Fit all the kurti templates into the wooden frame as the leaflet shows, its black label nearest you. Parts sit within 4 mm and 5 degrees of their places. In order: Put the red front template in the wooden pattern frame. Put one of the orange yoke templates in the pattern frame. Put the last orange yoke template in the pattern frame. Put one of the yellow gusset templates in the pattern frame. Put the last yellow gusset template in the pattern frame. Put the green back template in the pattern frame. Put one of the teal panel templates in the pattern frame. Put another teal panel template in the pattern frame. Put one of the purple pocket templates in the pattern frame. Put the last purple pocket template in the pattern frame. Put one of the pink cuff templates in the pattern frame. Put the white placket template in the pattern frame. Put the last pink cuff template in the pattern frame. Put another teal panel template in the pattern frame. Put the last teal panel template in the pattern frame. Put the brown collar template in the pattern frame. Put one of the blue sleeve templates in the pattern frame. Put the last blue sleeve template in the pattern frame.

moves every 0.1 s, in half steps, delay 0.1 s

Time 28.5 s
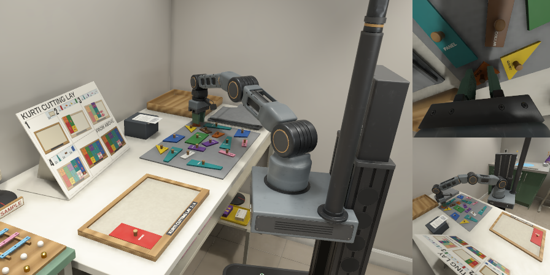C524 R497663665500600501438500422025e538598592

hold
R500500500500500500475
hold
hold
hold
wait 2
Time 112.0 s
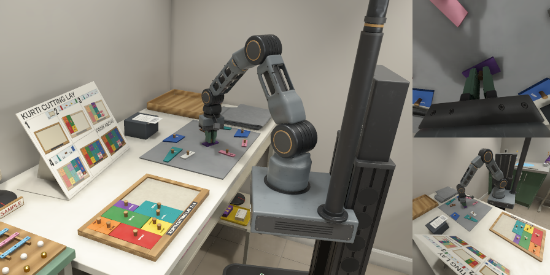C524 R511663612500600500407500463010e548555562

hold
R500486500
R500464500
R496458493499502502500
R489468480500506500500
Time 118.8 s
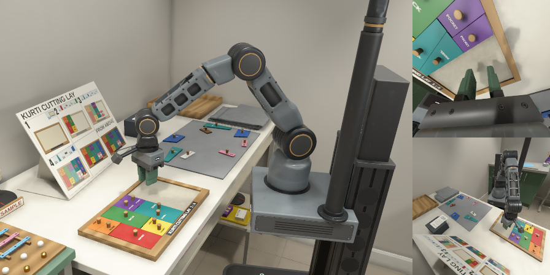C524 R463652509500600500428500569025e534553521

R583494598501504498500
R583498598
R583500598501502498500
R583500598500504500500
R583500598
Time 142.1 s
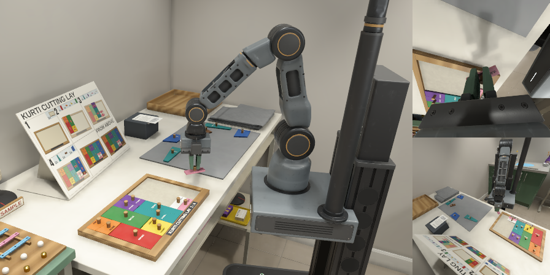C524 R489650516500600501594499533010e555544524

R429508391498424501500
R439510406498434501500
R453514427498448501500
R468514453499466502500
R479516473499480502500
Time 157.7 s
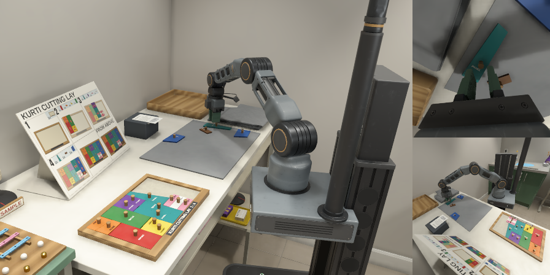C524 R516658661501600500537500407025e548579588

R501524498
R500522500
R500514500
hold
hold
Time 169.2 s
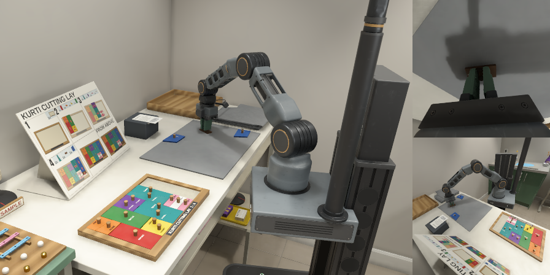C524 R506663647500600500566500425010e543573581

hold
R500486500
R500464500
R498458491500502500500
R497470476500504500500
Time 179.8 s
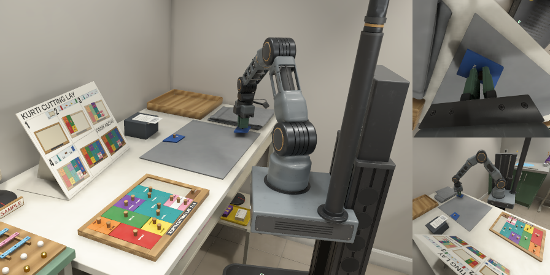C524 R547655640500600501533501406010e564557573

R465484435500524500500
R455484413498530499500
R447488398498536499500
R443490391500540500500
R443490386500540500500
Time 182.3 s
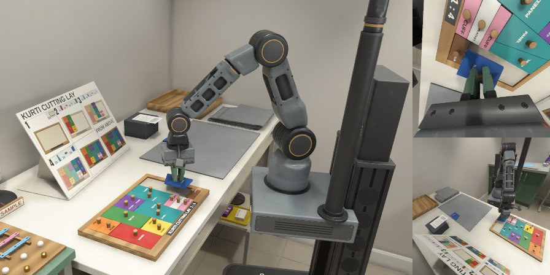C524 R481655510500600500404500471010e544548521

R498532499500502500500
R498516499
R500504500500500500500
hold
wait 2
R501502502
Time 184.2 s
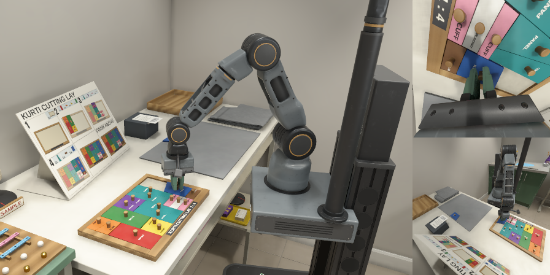C524 R481661510500600500404501471010e539550520

hold
hold
hold
hold
R500488500
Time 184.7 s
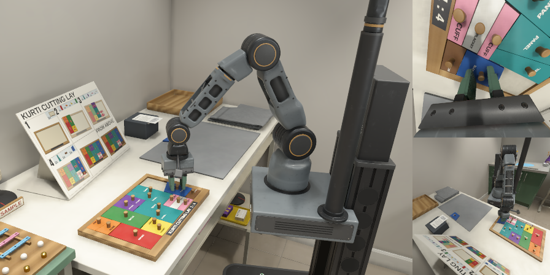C524 R481661510500600500404501471025e539550520

R500468500
R500462508500498500500
R497470522500496500500
R496480547500494500500
R494484575500492500500
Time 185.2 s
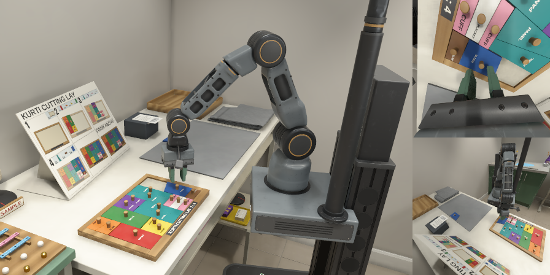C524 R481654516500600500405500469025e544548523

R493488600500490500500
R488490615500486500500
R487492626500486500500
R490496629500486500500
R490498631500484500500
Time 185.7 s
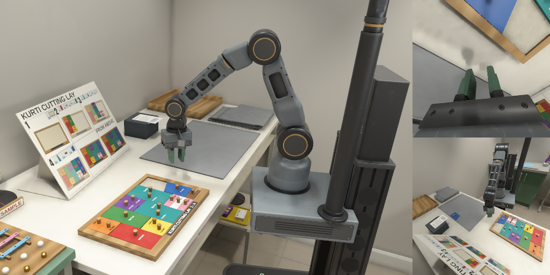C524 R478651550500600499410500456025e543549533

R488500630502484501500
R488502630502486501500
R488504630502486501500
R488506630502486501500
R488508630502486501500
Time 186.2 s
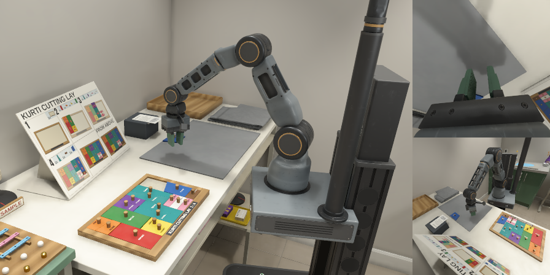C524 R475652582500600500416500446025e536555548

R488510630500484500500
R488512630500484500500
R489516618502486501500
R492518596502490501500
R494518569502492501500
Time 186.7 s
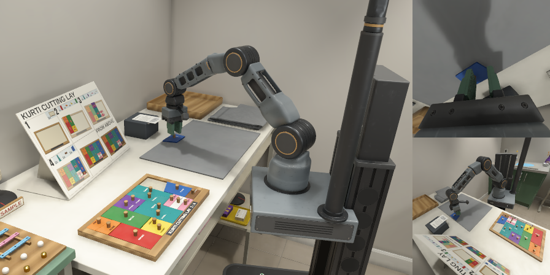C524 R472656616500600499424500435025e530568564

R495516543
R496512520502498501500
hold
hold
hold
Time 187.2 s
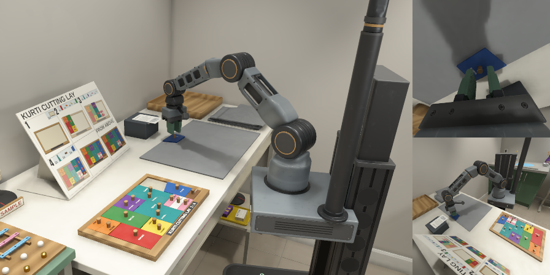C524 R471658620500600500425500434025e528572568

R501510502
R503520505
R503524505
R501520502
R500514500
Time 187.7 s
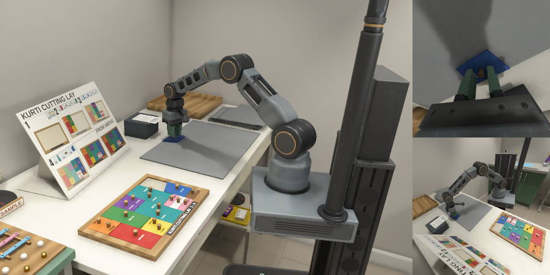C524 R471662620500600500425500434025e528574569

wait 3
R500498500500500500475
hold
R500500500
hold
hold
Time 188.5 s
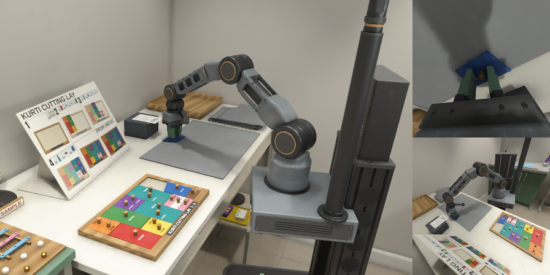C524 R471663620500600500425500434013e527575569

hold
hold
hold
R500488500
R500464500
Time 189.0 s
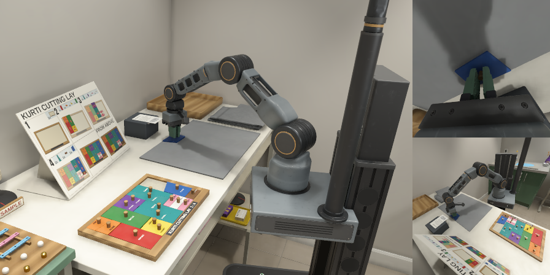C524 R471661620500600500425500434010e528574569

R498456491500496500500
R498468479500488500500
R494478456501478498500
R492480431500468500500
R491482407498458499500
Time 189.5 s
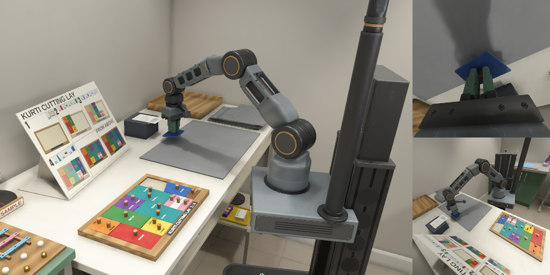C524 R470653608500600501440500420010e530567562

R489484390498450499500
R488486381500446500500
R487490379500446500500
R489492379498446499500
R487494379498446499500
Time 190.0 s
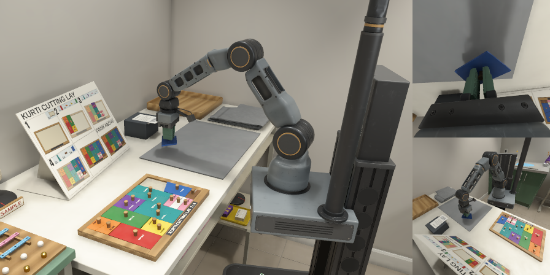C524 R467650580500600501481501402010e533557547

R487494379500446500500
R487496379500446500500
R487500379498446499500
R487502379498446499500
R487504379498446499500
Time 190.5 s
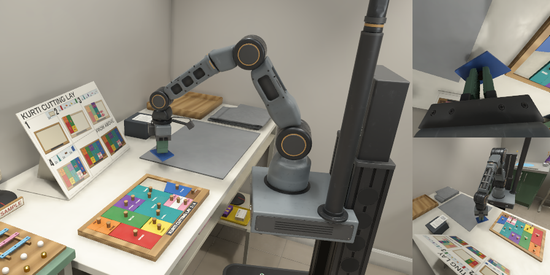C524 R464650546500600501532501405010e534553533

R487506379500446500500
R487508392499450502500
R489510411498458501500
R492512437498470499500
R495514463498482499500
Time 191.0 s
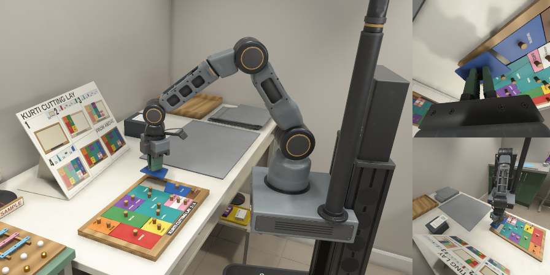C524 R462652520500600501568501426010e532554523

R497522482500490500500
R500534494
R501532498
R499516502
hold
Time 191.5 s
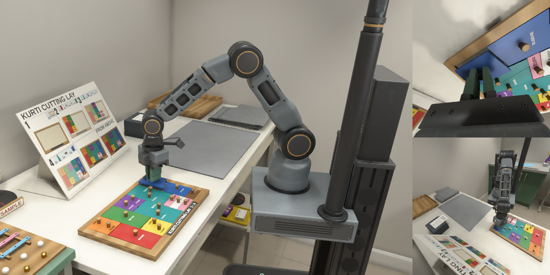C524 R461659517500600501571501430010e529557522

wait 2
R500500500
R500504500
R499508502500502500500
R501510502
R502508501
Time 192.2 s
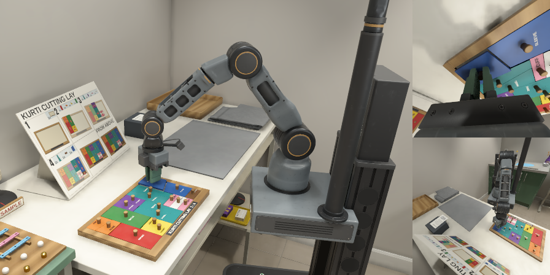C524 R461660518500600501570501429010e528557522

R500506500
R498506499
R500506500
R500504500
hold
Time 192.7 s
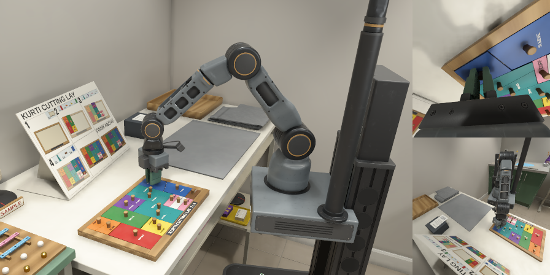C524 R461661518500600501570501429010e527558522

hold
R500502500500500500540
R500502500500500500540
R500502500500500500540
R500502500500500500540
R500500500500500500540
R500500500500500500540
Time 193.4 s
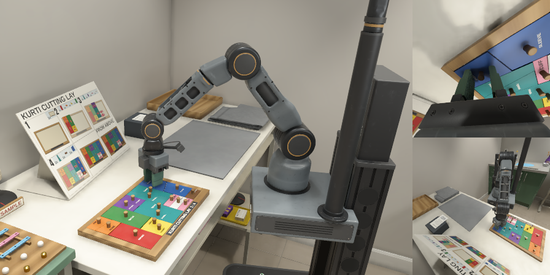C524 R461662518500600501570501429040e527558522

R500500500500500500540
R500500500500500500540
R500500500500500500535
hold
hold
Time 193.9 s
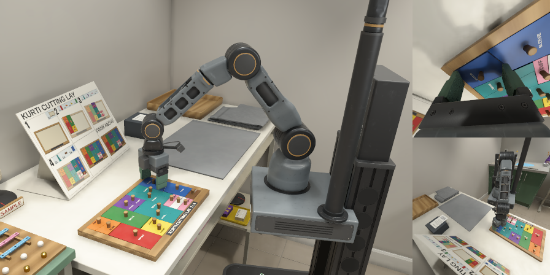C524 R461662518500600501570501429085e527558522

hold
hold
hold
R500488500
R500470500
R502458501
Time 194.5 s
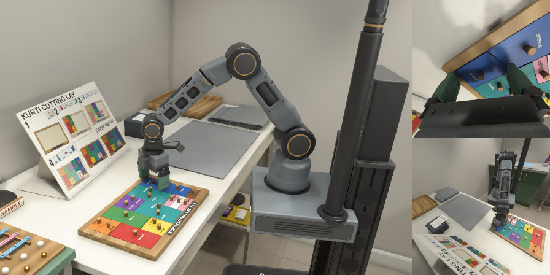C524 R461660518500600501570501429093e529557522

R502460499
R503458497
R504444493
R505426491498500499500
R507412490
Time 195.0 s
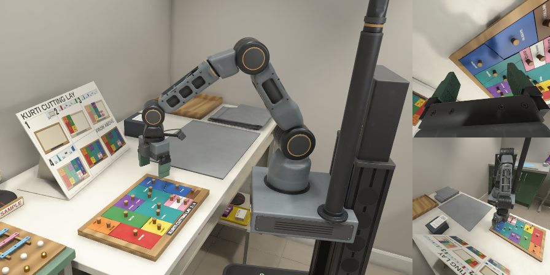C524 R462646517500600501570501429093e536552523

R507414490
R505428491
R504450493
R504468495
R501482498
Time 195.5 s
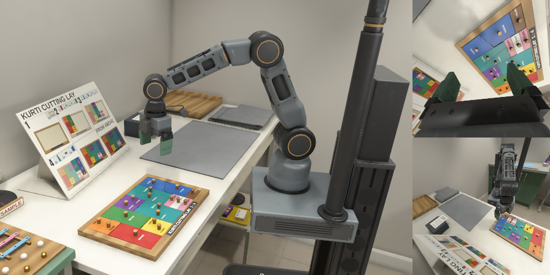C524 R464627514500600500570500429093e543548523

hold
R500500500
hold
hold
hold
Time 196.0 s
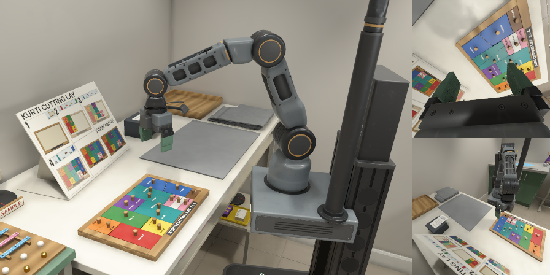C524 R464626514500600500570500429093e544548523

hold
hold
hold
hold
hold
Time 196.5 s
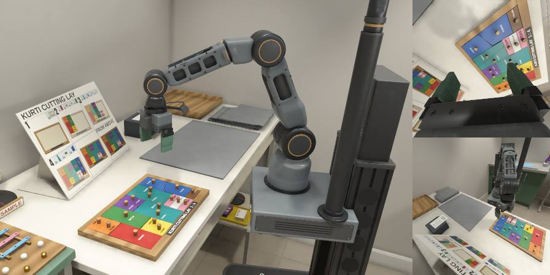C524 R464626514500600500570500429093e544548523

done
